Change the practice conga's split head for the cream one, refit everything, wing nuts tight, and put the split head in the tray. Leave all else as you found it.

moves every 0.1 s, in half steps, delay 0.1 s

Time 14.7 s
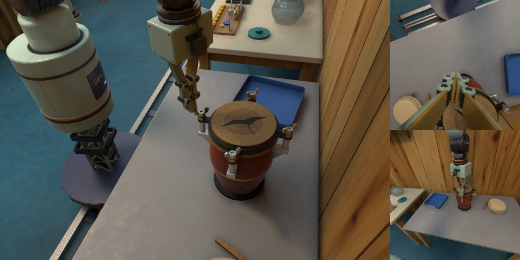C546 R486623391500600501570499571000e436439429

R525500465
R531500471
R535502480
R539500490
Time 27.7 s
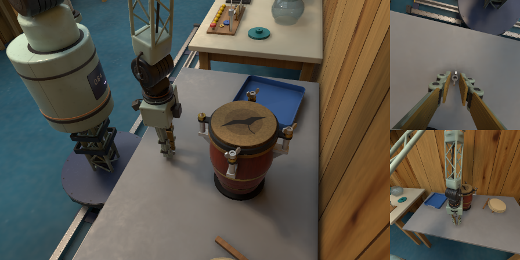C546 R462688410500600501521500598024e473486401

hold
R500464500500510500500
R500424500500522500516
R503392498500540500500
R508388495500556500500
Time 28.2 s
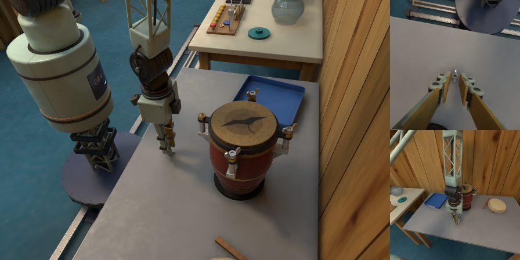C546 R462678410500600500531500595031e465473407

R513384494500552500500
R513380494501538502500
R516380492501536502500
R518378491501550502500
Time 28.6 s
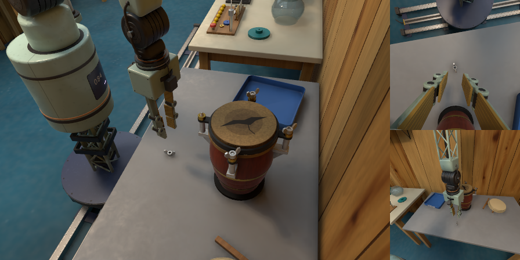C546 R464654409500600500561500579040e448450421

R521376492501564502500
R532374487503574501500
R548378479502578499500
R576398466500578500500
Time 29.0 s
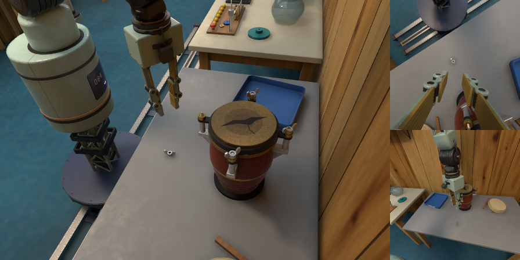C546 R470628407500600500590500543040e430434436

R600426456501578502500
R621460447501578502500
R626482444502578499500
R631498441499578498500
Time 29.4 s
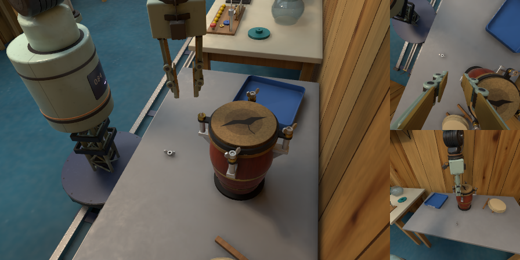C546 R493614396499600501598501482040e435436436

R631500441498578497500
R632502443498578497500
R632502443497578495500
R629504442497576495500
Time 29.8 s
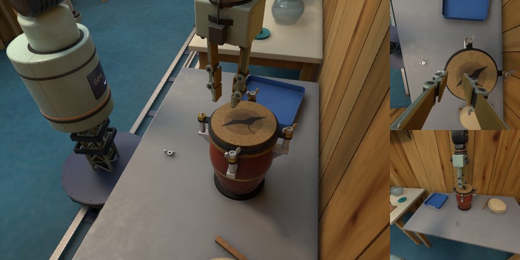C546 R516614386498600501578502438040e450447430

R624502445497574495500
R611504451497566495500
R595506459497556495500
R569512471497544495500
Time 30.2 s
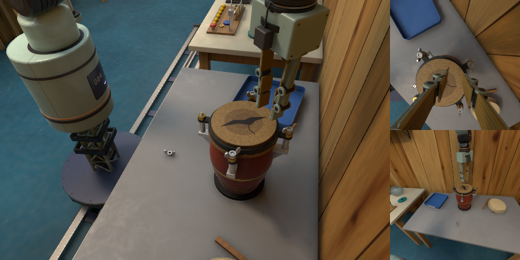C546 R540614376498600501538502408040e463460424

R547518480497532495500
R522514491497518495500
hold
hold
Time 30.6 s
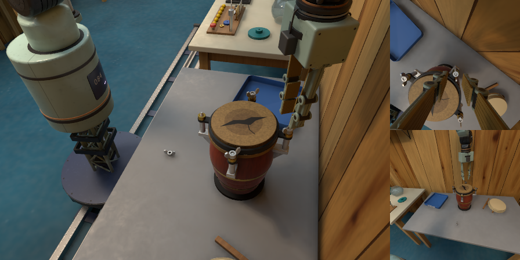C546 R548616372499600500519501402040e466464422

hold
R500520500499472498500
R500536500499450498500
R500542500500460500500
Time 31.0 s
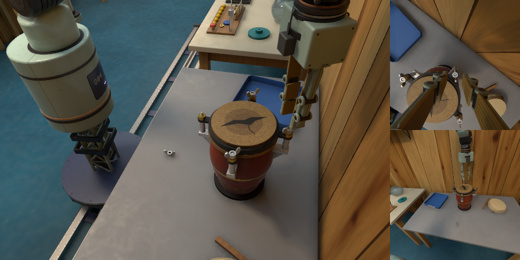C546 R548618372500600500531500405040e467465422

R500530500502484499460
R500516500
hold
hold
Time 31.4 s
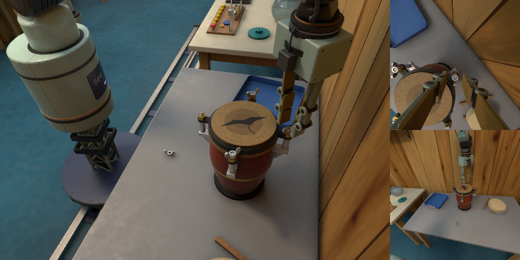C546 R548624372501600501543500410036e468467420

hold
hold
hold
hold
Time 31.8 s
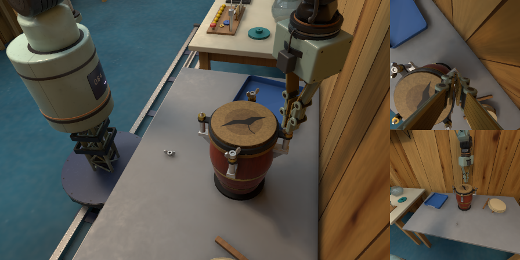C546 R548624372501600500543500410003e468467421

hold
hold
R500500500500466500500
R500500500500432500500
R500500500500414500500
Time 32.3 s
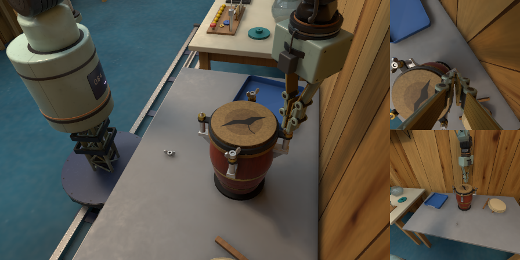C546 R548624372501600501568500427003e468467420

R500500500500414500500
R500500500500414500500
R500500500500416500500
R500500500500416500500
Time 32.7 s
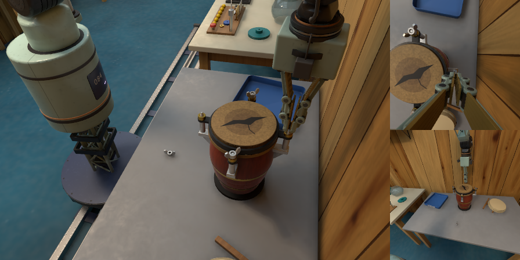C546 R548624372500600501596500473003e468467420

R500500500500416500500
R500500500500416500500
R500500500499416498500
R500500500500414500500
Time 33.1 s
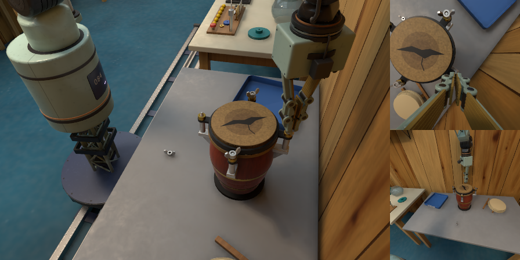C546 R548624372500600501594500533003e468467420

R500500500500416500500
R500500500498434501510
R498500501500466500505
hold
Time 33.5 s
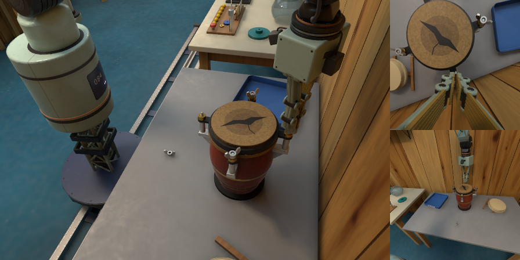C546 R548624372499600501570500571015e469467420

hold
hold
hold
R509500492
R524498475
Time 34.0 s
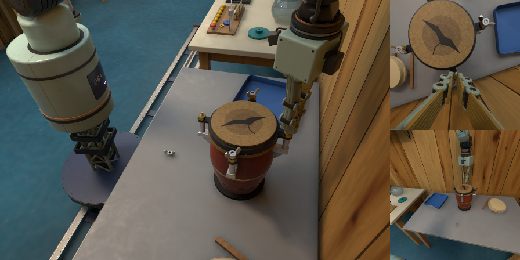C546 R548624372500600501570500571011e469467420

R536500463
R539502461
R538502481
R537500517
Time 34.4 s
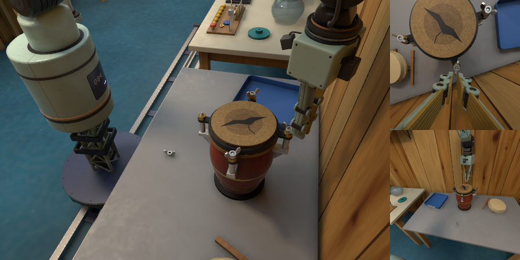C546 R555624365499600501570500571011e473474416

R513500551
R476500567
R451498562499500498489
R451496543
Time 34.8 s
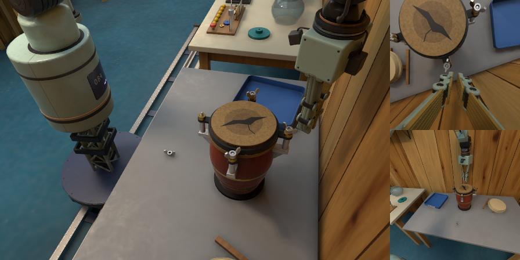C546 R555624376499600500570500571011e472468423

R460500523
R461500510
R462500500
R466500491501500502500
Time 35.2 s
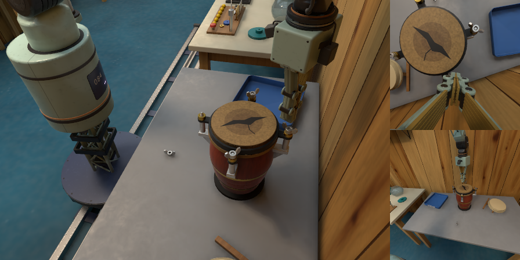C546 R546624380500600500570500571000e467463425

R469500482
R476500473
R486500466
R495500463
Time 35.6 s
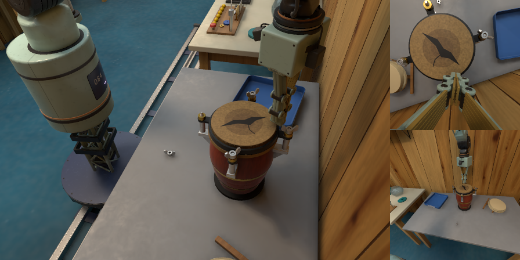C546 R540624376500600501570499571000e464462422

R506500461
R516500462
R525500468
R531500471
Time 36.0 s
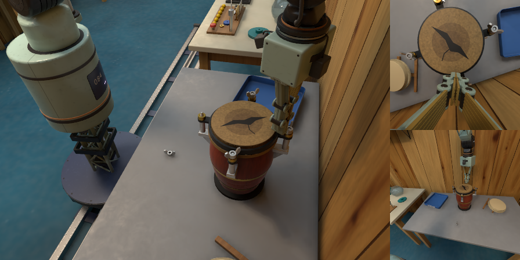C546 R542623368500600501570499571000e466466417

R535504480
R539500490
R539500501
R537500510
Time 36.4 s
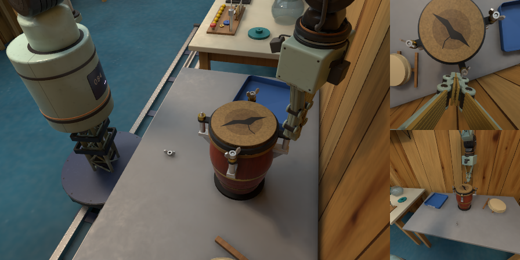C546 R549623365499600501570500571000e470471416

R531500518
R524500527
R514500534
R505498537
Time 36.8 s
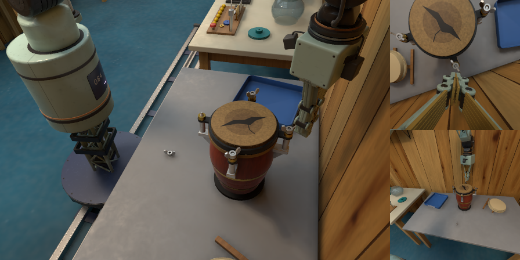C546 R555624369499600500570500571000e473472419

R493498538
R483500537
R482500528
R488500515
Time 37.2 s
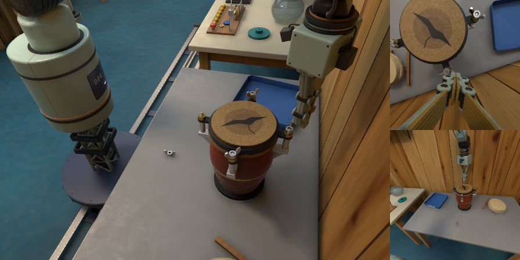C546 R553623376500600500570500571000e471468423

hold
hold
hold
R489500509
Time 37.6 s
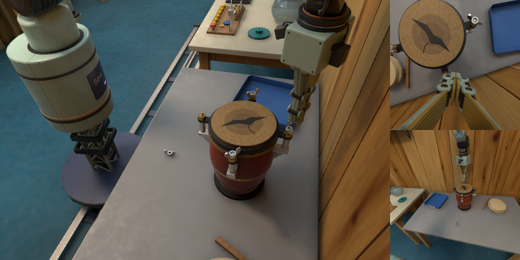C546 R553623377500600500570500571000e471468424

R475500516
R465498515
R462500507
R462500496
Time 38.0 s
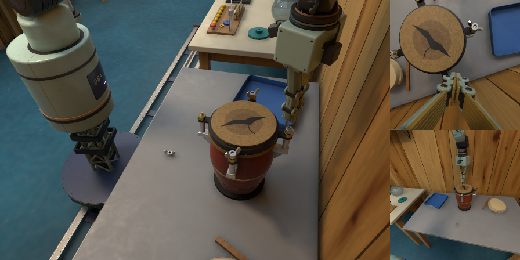C546 R547623380500600500570500571000e468464425

R465498486
R473500477
R481500470
R492502465
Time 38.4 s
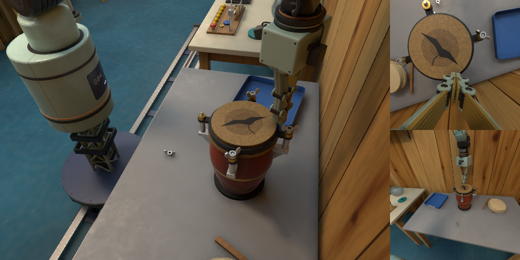C546 R541623377500600501570499571000e464462422

R500500462
R511500462
R520500464
R527500468
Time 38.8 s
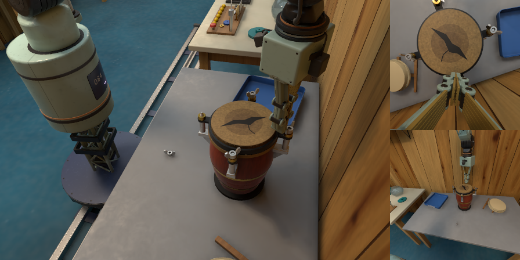C546 R542623368500600501570499571000e465465418

R532504475
R536502486
R539500494
R538502504
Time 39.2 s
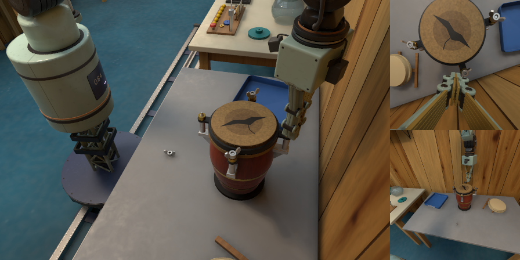C546 R550623365499600501570500571000e469471416

R533502515
R528498525
R522500531
R510500534
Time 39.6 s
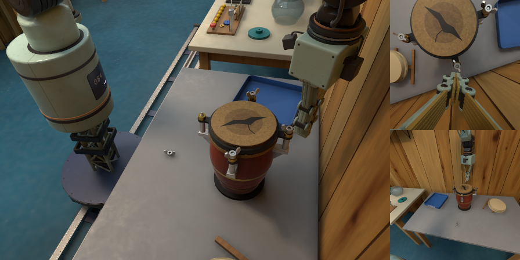C546 R555623368499600501570500571000e473472419

R499500539
R488498541
R480498536
R472500530
